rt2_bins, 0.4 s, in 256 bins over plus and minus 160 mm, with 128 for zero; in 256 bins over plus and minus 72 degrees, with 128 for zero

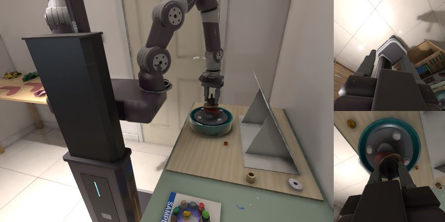R 272 -398 965, 0 0 -100, -30 -95 0, 43. L 296 356 1006, 0 0 -100, 58 -82 0, 66. Base. Camera -603 -441 1367, 84 27 -47, 28 -96 -6

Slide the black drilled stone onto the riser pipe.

0 128 128 128 128 128 128 109 128 128 128 128 128 128 77 128 128 128
